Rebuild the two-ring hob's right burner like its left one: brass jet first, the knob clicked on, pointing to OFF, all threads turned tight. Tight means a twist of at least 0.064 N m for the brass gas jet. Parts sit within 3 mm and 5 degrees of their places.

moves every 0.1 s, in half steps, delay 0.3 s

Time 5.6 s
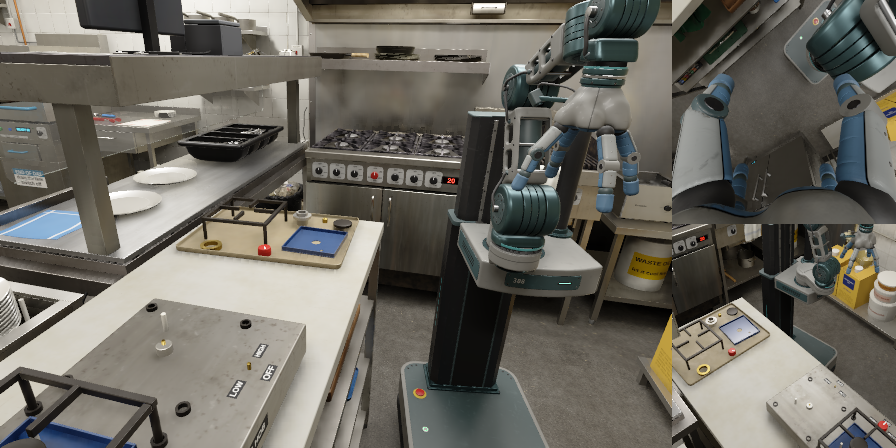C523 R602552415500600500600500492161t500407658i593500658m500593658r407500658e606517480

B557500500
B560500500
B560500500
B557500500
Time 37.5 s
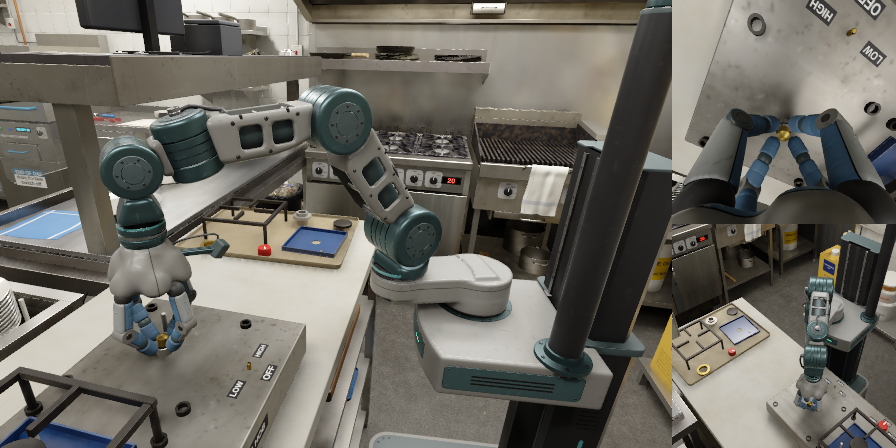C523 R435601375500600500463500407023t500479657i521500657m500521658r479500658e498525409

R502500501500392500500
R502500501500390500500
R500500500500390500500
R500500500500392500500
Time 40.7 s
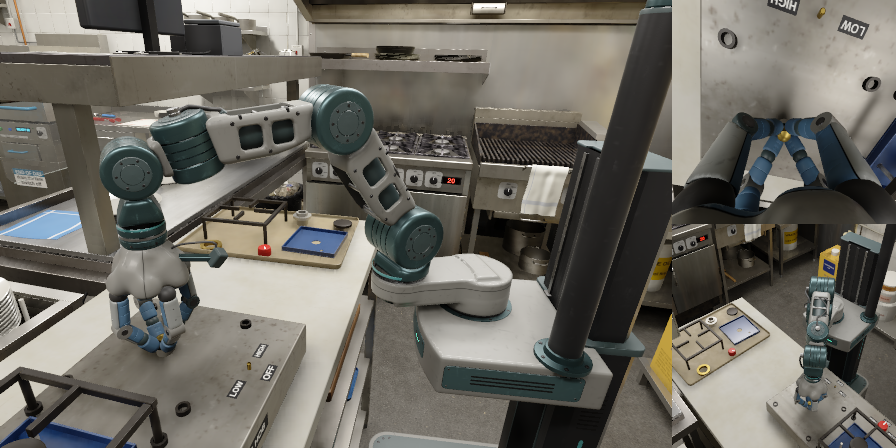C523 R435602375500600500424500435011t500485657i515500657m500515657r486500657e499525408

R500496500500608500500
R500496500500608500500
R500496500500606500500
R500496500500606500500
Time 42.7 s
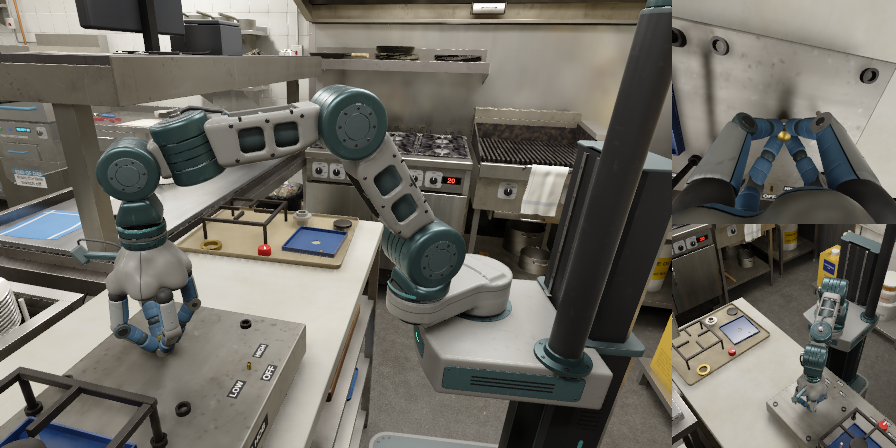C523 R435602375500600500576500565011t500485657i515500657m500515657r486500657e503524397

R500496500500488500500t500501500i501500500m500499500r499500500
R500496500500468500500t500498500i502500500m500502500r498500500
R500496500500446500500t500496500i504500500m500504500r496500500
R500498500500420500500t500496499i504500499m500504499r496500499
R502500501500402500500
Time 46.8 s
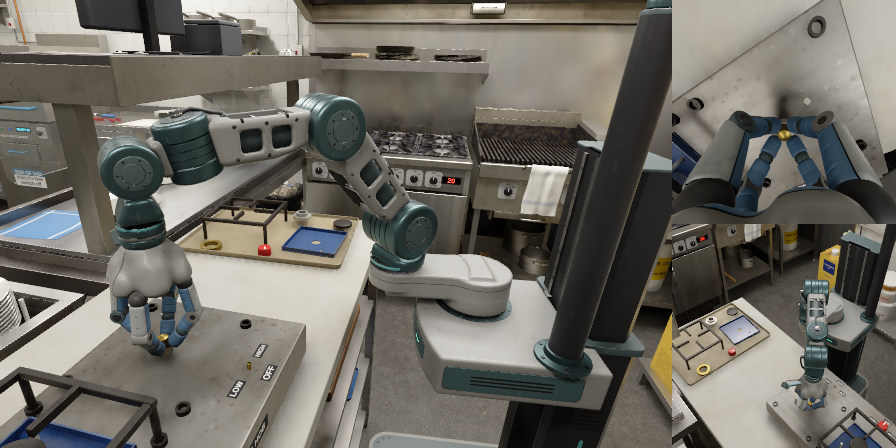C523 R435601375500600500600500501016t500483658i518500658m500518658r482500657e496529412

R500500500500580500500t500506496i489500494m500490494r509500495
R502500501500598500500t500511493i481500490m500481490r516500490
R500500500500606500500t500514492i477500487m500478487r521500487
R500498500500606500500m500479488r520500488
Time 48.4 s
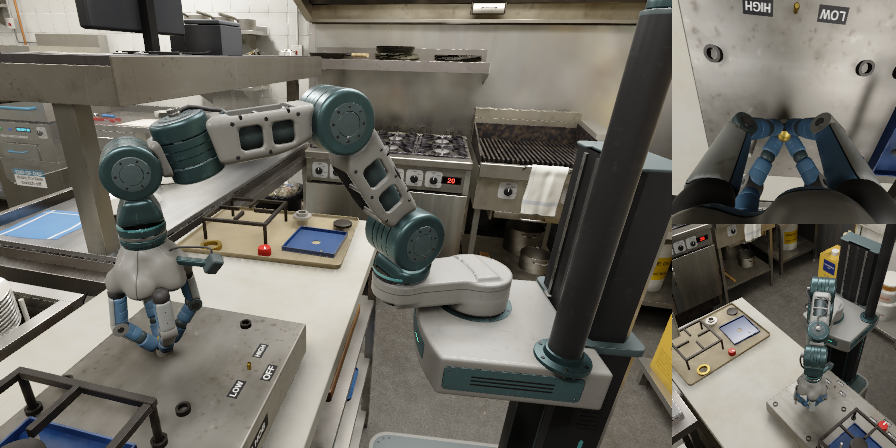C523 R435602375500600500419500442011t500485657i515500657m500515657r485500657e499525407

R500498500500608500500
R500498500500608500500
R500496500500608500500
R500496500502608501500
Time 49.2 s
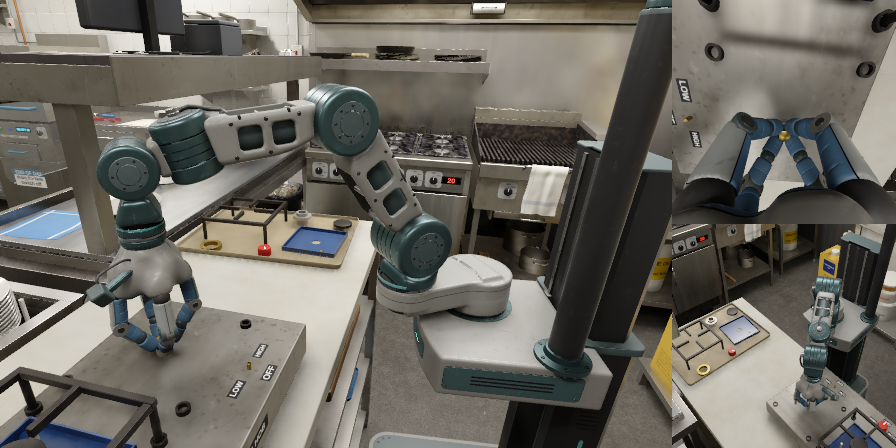C523 R435602375500600500449500586011t500485657i515500657m500515657r485500657e500524403

R502498501502608501500
R502498501502606501500
R502498501500592500500
R502500501500572500500
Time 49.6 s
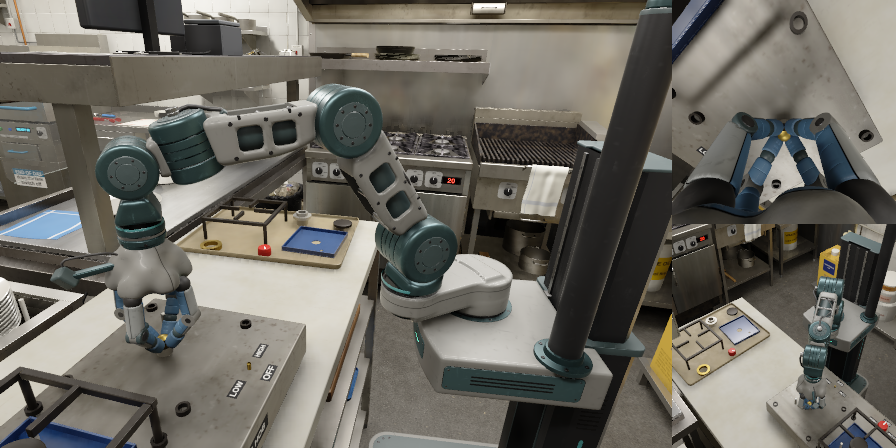C523 R435601375500600500523500597011t500486656i515500657m500515657r485500657e501524400

R502500501500542500500
hold
hold
Rt500512494
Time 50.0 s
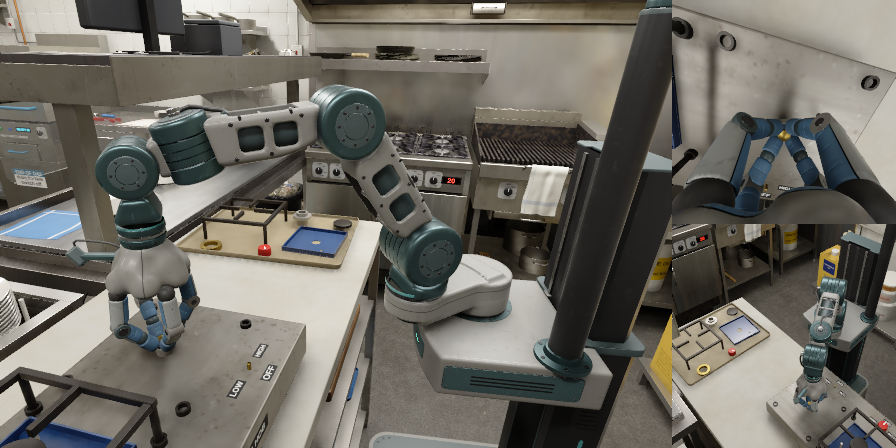C523 R435601375500600500573500568011t500486656i515500657m500515657r485500657e502525398

hold
R502498501t500506498i489500495m500489495r511500495
Rt500500499i499500500m500501500r499500500
Rt500498500i502500500m500502500r498500500
Rt500496500i504500500m500504500r496500500
R500500500t500490500i511500499m500511500r490500500
Rt500475500i525500499m500522500r477500500
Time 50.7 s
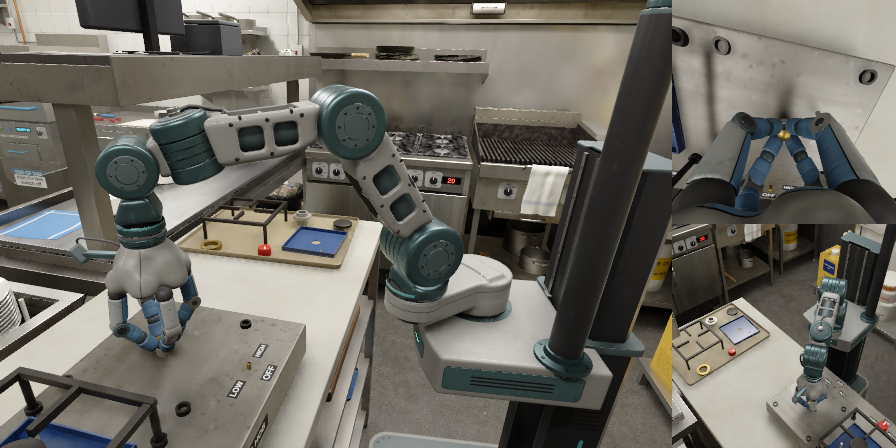C523 R435601375500600500575500566014t500484657i516500658m500517658r483500657e503525398

R500496500t500467500i532500499m500531500r468500500
R500490500t500463500i537500500m500537500r462500500
R504478505t500463500i539500500m500540500r461500500
R506464516500502500500t500470500i534500500m500534499r466500499
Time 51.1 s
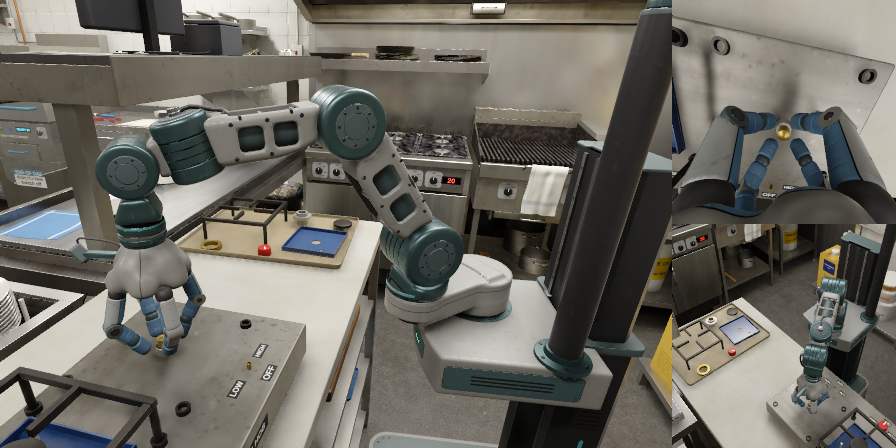C523 R435601375500600500575500566044t500468657i531500658m500530658r470500658e503525398

R516460540t500481500m500523499r478500499
R527468573500504500500
R539484598500504500500
R543496606500504500500r498500500
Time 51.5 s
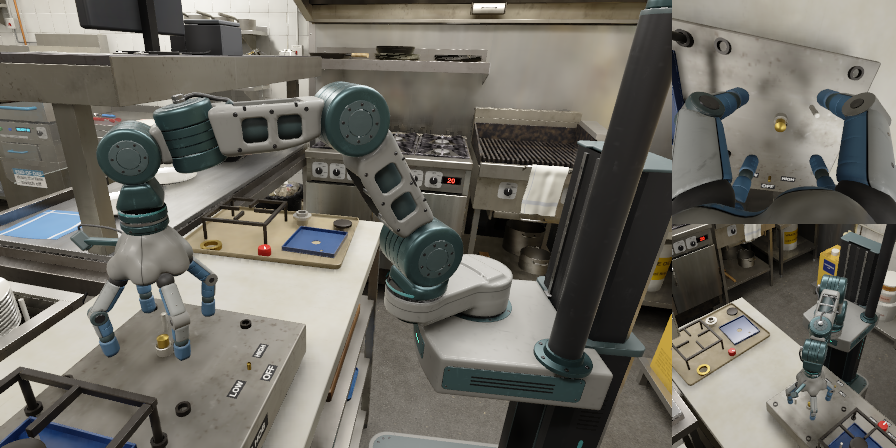C523 R436596378500600500576500565130t500425658i573500658m500573658r427500658e504523399

R543506606501506498500
R541514605501506498500
R541516605501504498500
R541516605501504498500
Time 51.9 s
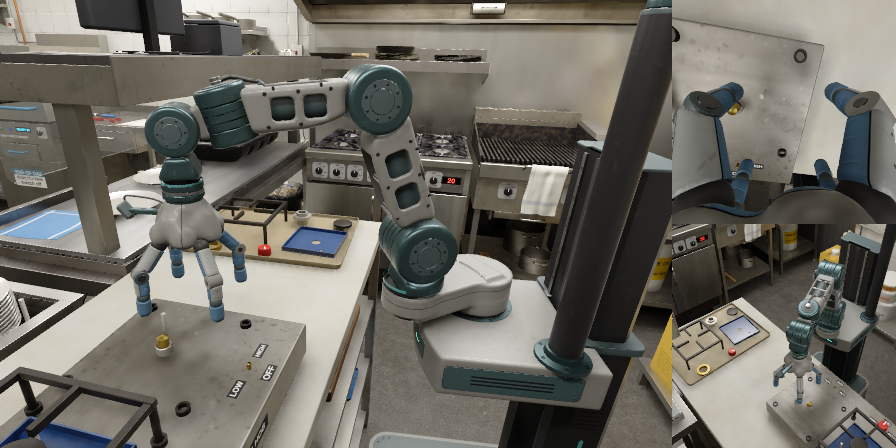C523 R444593397499600500578501563142t500420658i580500658m500580658r420500657e513517408

R541516605500506500500
R543516606500506500500
R543514606501504498500
R541514605501504498500
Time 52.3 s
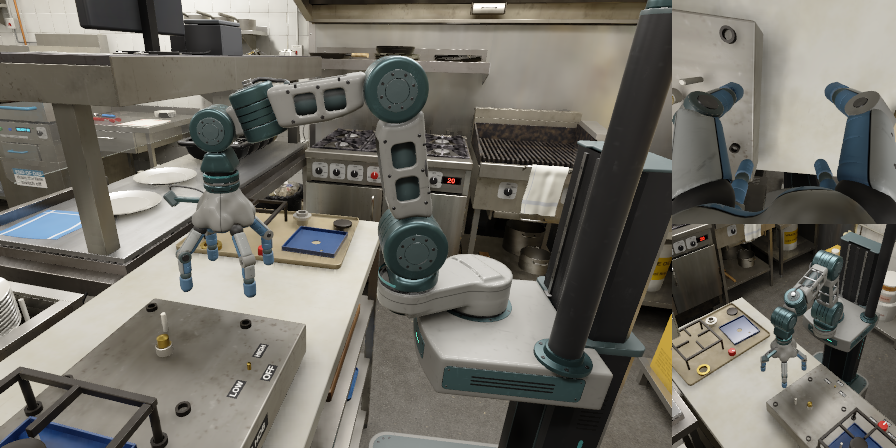C523 R452596419500600500580500560142t500420658i580500658m500580658r419500657e522514416

R541516605501504498500
R541516605501506498500
R541516605500506500500
R541516605500506500500
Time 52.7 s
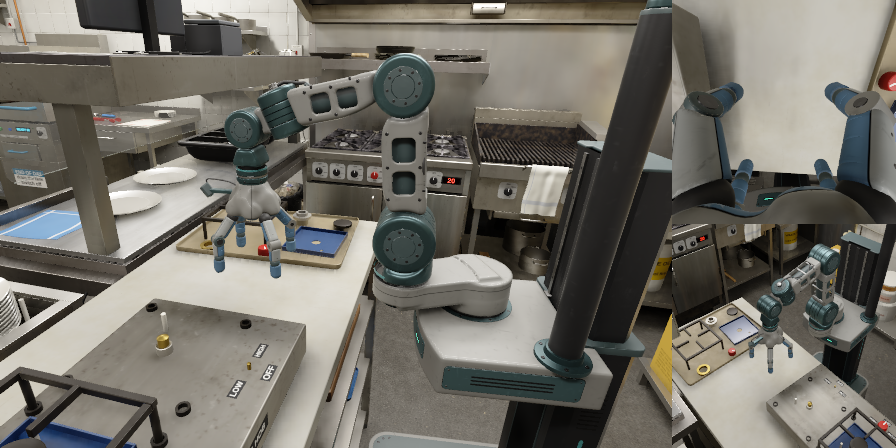C523 R460599439500600500582500558142t500420658i580500658m500580658r419500657e528513423

R543516606e505500545
R541516605503504500500
R541516605503506500500
R541516605500506500500
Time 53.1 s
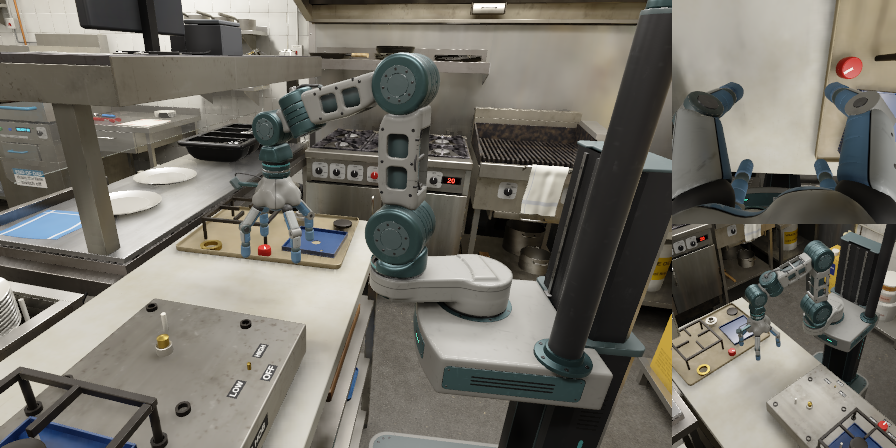C523 R470603464500600499584501554142t500420658i580500658m500580658r419500657e529513430

R541516605500506500500
R540518604
R540524596503504500500
R537532590501504498500
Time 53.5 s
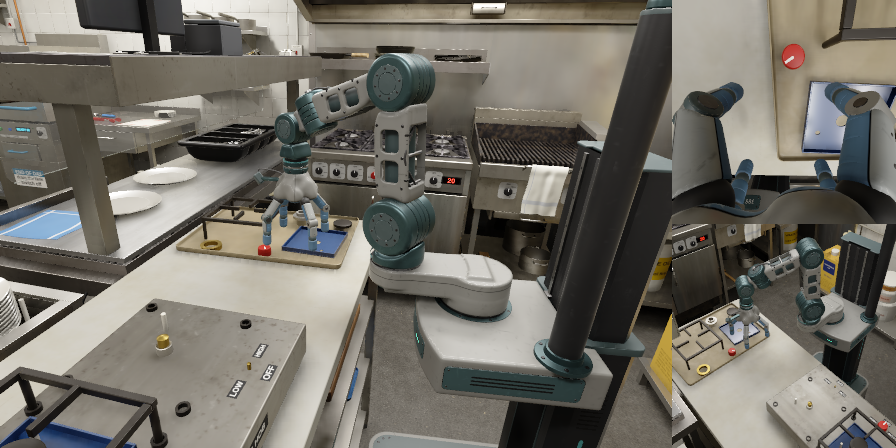C523 R478606483500600500586500552142t500420658i580500658m500580658r419500657e529513441

R529536574500504500500
R518538547
R510530524502502501500
hold
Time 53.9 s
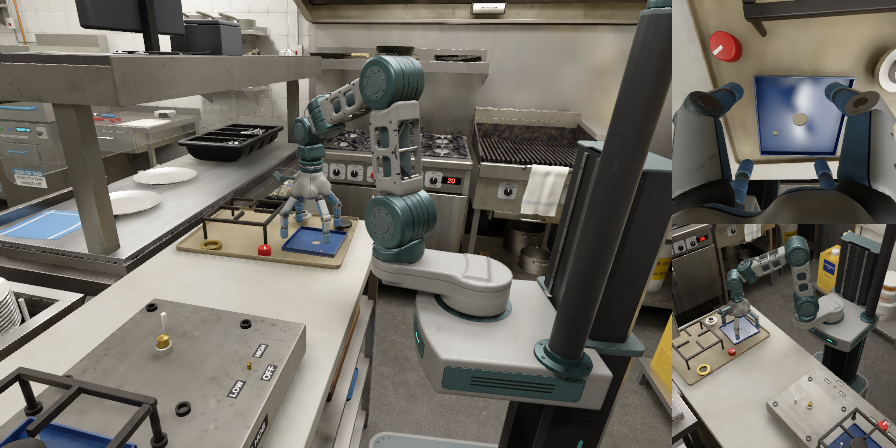C523 R487612506501600499587500549142t500420658i580500658m500580658r419500657e526514454

hold
hold
hold
hold
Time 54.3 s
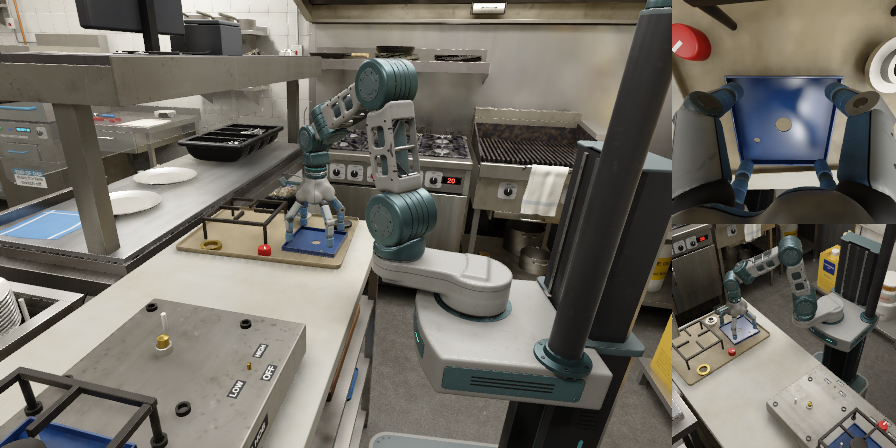C523 R488617511500600500588500548142t500420658i580500658m500580658r419500657e525516460

R501510498
R501520498
R501524498
R501518498
R501510498
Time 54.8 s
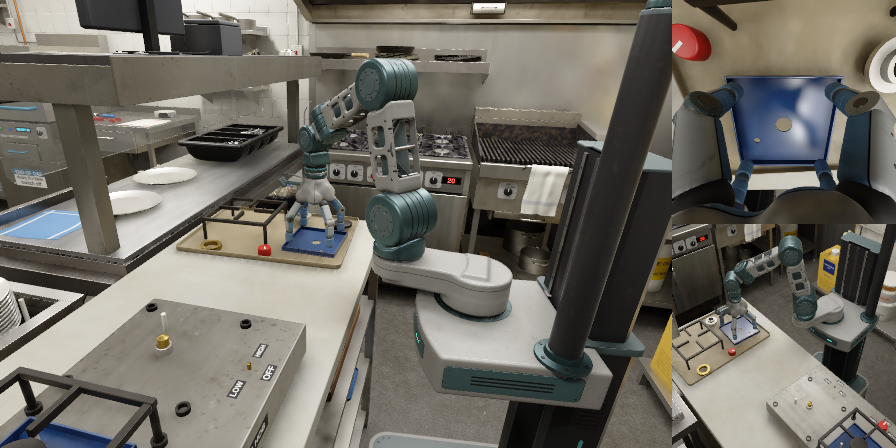C523 R488617511500600500588500548142t500420658i580500658m500580658r419500657e525516460

hold
hold
hold
Rt500488500i512500500m500512500r488500500
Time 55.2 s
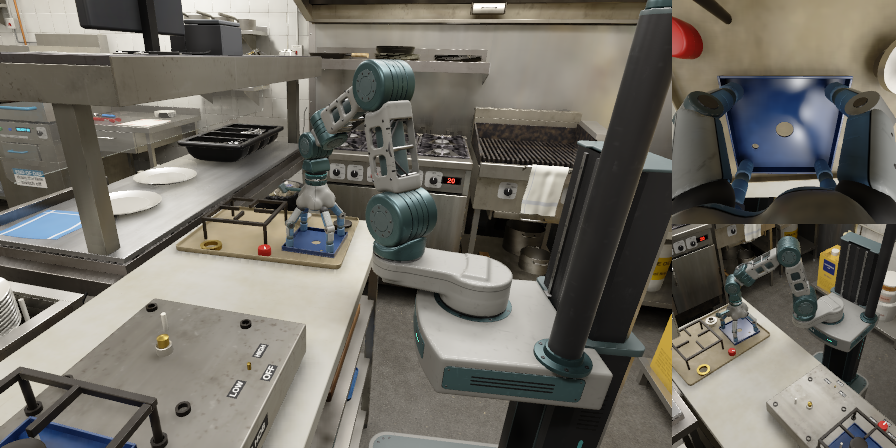C523 R489622510500600500588500548142t500420658i580500658m500580658r419500657e524516462

Rt500487500i513500500m500513500r487500500
hold
Rt500493499i507500499m500507499
Rt500492498i508500498m500508498r492500498
Rt500491497i509500497m500509497r491500497
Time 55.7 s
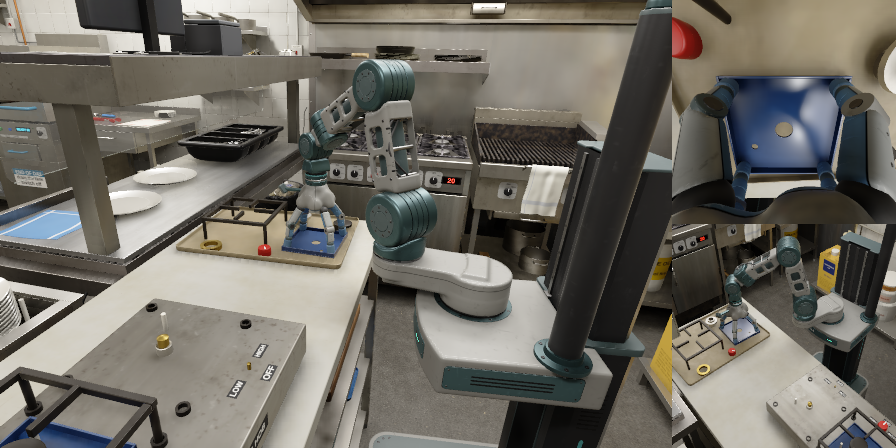C523 R489622510500600500588500548156t500412659i587500658m500587658r413500658e524516462

R498490499t500490495i510500496m500510496r490500496
R498466496500498500500t500488494i511500495m500511495r489500495
R493444483500488500500t500487494i513500495m500513495r487500495
R486434464500476500500t500486494i514500494m500514494r486500494
R480444449500466500500t500485493i515500493m500515493r485500493
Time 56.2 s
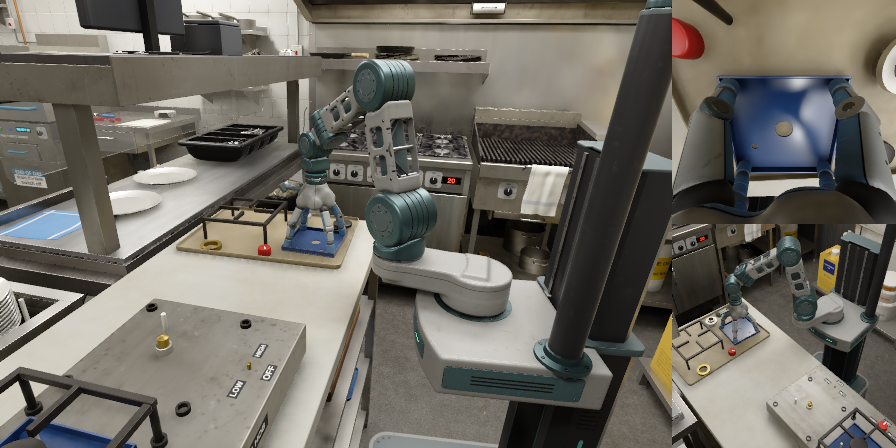C523 R488620510500600500588500548156t500412660i587500660m500587660r413500660e524516461

R477462442500462500500t500484493i516500492m500516493r484500493
R477478442500460500500t500483492i517500491m500517492r483500492
R477488442498460499500t500482491i518500491m500518491r482500491
R477490442498462499500t500481491i519500491m500519491r481500491
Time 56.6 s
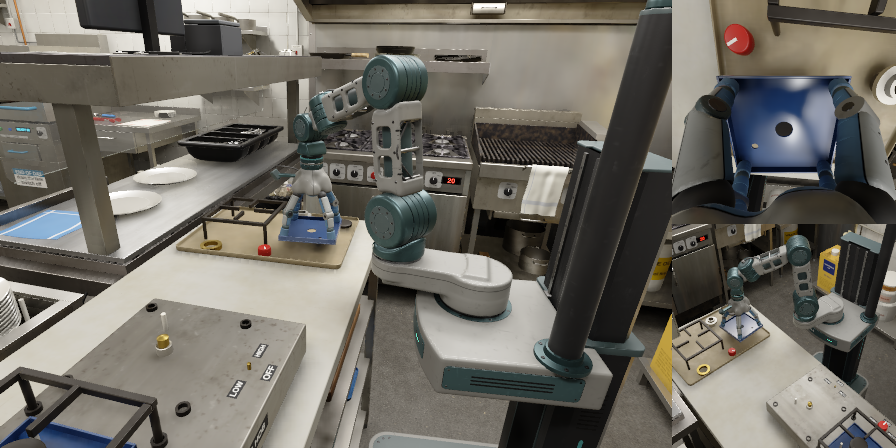C523 R485608502500600500577500564156t500412660i587500660m500587660r413500660e528514453

R477490442500462500500t500480490i520500490m500520490r480500490
R477492442500462500500t500479490i521500490m500522490r479500490
R477492442500462500500t500478490i522500489m500523489r477500489
R477492442500462500500t500477489i524500489m500524488r476500489
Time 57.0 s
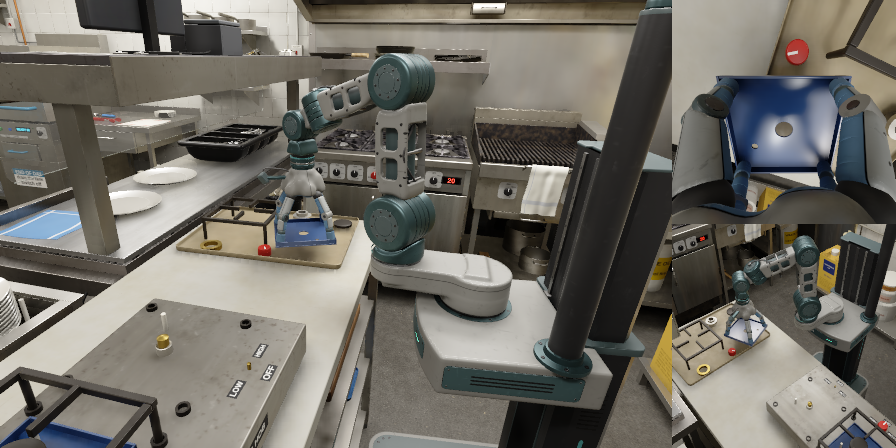C523 R480605490500600500556500583156t500412659i588500659m500588660r412500659e530513446

R477490442500462500500t500476488m500525487r475500488
R477490442500462500500t500475488i526500488m500526487r474500487
R479492443498462499500t500474487i527500487m500527486r473500486
R479492443498460499500t500473486i528500485m500528485r472500485
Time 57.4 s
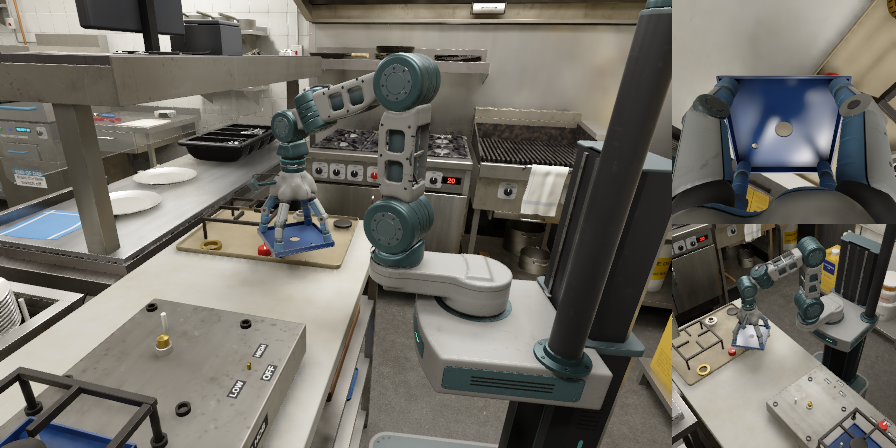C523 R476604478500600501531499595156t500412659i588500659m500588660r412500660e532513440

R477490442499460502500t500472485i529500484m500529484r471500484
R477490442499462502500t500471485i530500483m500530484r470500483
R477492442500462500500t500470484i531500482m500531483r469500482
R476492444500462500500t500469484i532500482m500532483r468500482
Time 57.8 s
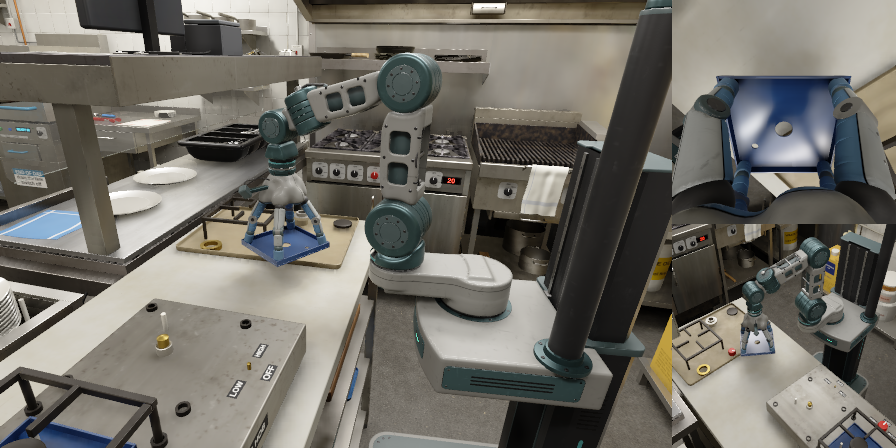C523 R471602466500600500502500600156t500412659i587500660m500588660r412500660e532513437

R476490444500462500500t500469483i533500481m500533481r467500481
R479490443498462499500t500468481i534500480m500534480r466500480
R477492442498460499500t500467480i535500479m500535479r465500480
R477492442499460502500t500466480m500536478r464500479
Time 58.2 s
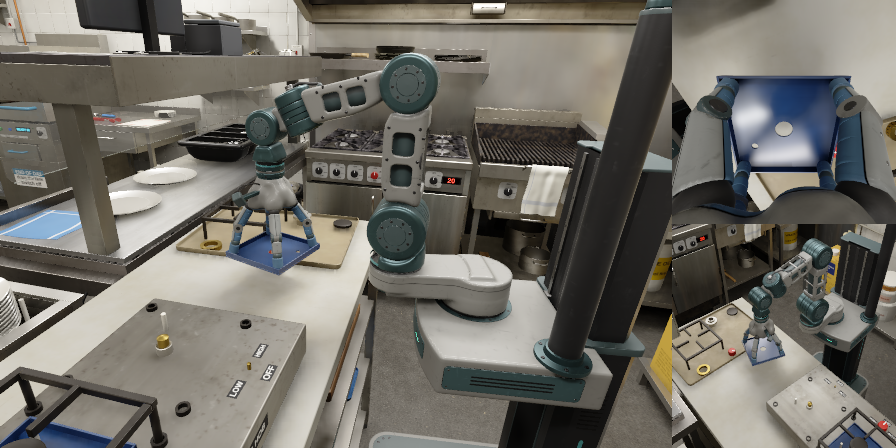C523 R466601453500600501474499597156t500412660i588500660m500588660r412500660e532513434

R479492443499462502500t500465480i537500478m500537477r463500479
R479490443500462500500t500464479i537500477m500538476r462500477
R477490442500462500500i538500476m500539474r461500475
R477492442500462500500t500463477i539500474m500540473r460500474
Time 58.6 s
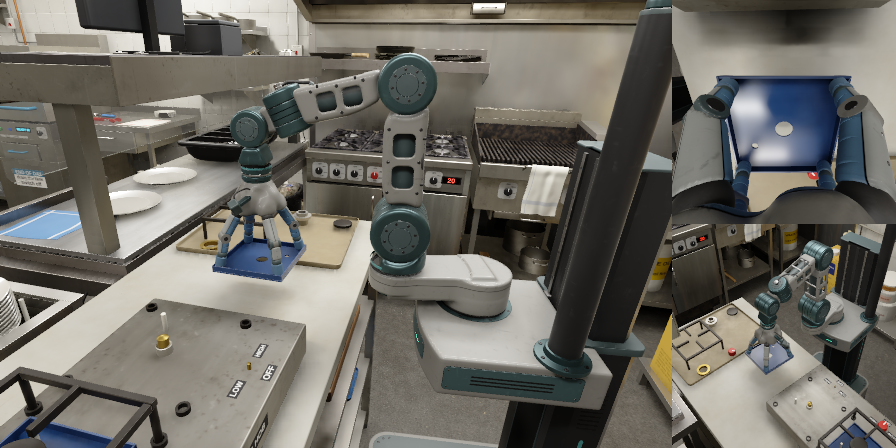C523 R462599443500600500451500587156t500412659i588500660m500587661r412500660e530513432

R477492442500462500500i540500473r460500473
R477490442500462500500i541500472r459500472
R477490442499462502500i542500473m500541474r458500471
R479492443499462502500i543500473m500542474r457500472
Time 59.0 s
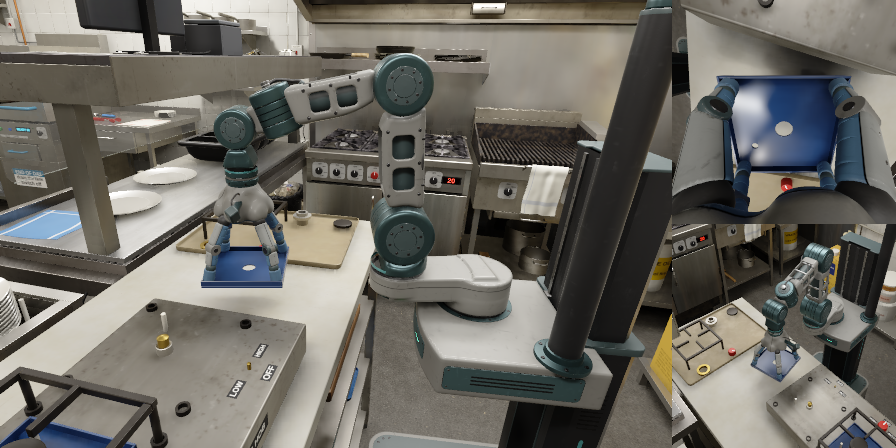C523 R457598431500600500428500570157t500412660i588500660m500588659r412500660e527513429

R476492444500460500500i544500472m500542473r457500472
R477492442498460499500i544500471m500543472r456500471
R477490442498462499500m500544471r455500470
R479490443499462502500
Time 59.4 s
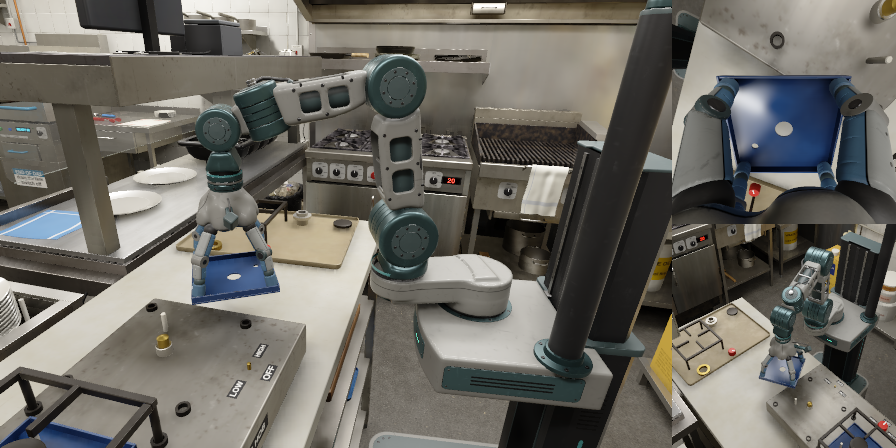C523 R452596417500600500410500544157t500412660i588500659m500588659r412500659e522514426

R479490443499462502500i545500469
R477492442500462500500i546500468
R476492444500462500500
R477492442500462500500r454500469
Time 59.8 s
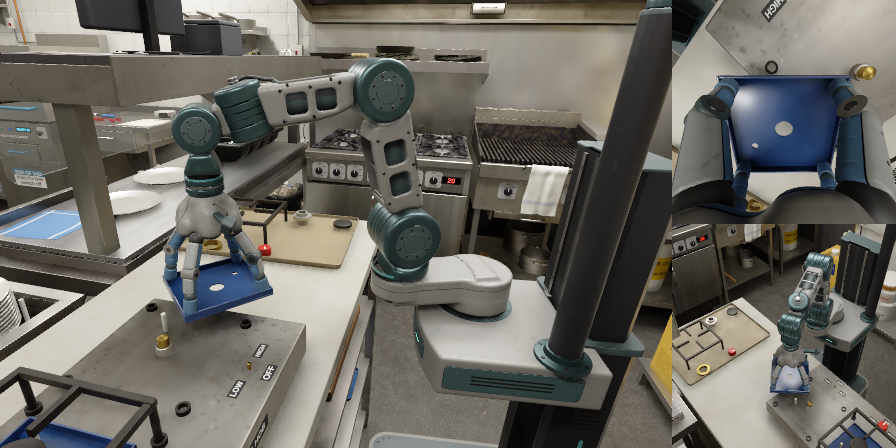C523 R447594405500600500401500516157t500412660i588500660m500588659r412500659e517515422

R477490442499462502500r454500468
R479490443499462502500
R477492445500462500500
R477492445500462500500
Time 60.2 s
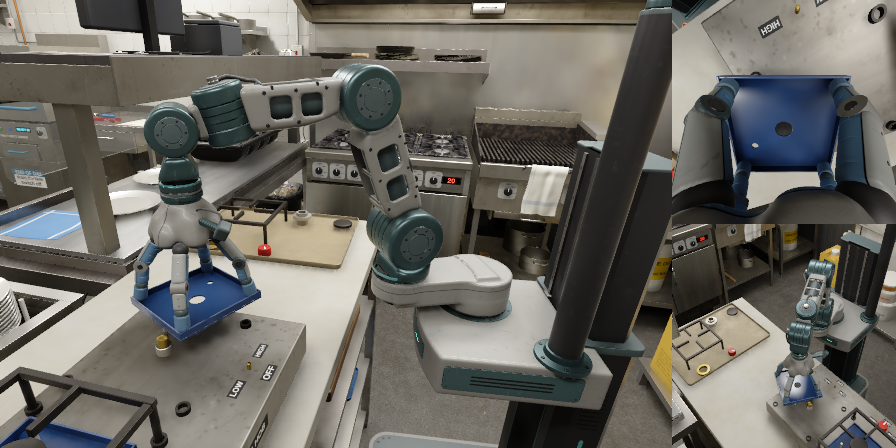C523 R442592393501600500401501488157t500412660i588500660m500588659r412500660e510518417

R480494449499466502500
R484502457499472502500m500545470
R487510469500480500500m500545469
R492512480500488500500
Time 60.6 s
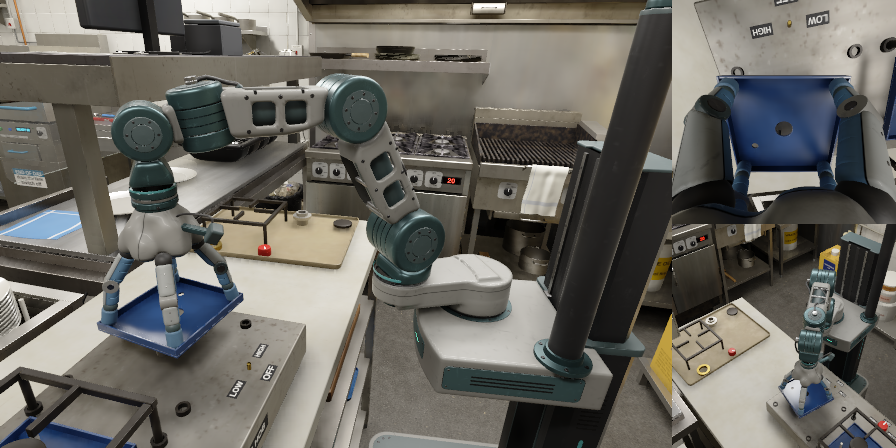C523 R438591381501600500408501461157t500412660i588500660m500588660r412500660e504521410

R497506493m500546468
R502500501499498502500
hold
R500500500500500500500
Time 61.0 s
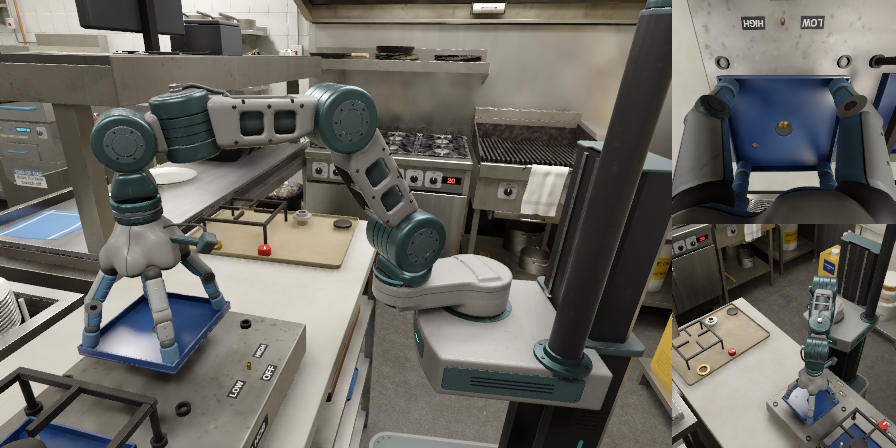C523 R435593375501600500413501450157t500412660i588500660m500588660r412500660e500524406

hold
Rr455500468
Rr455500468
Rr455500469
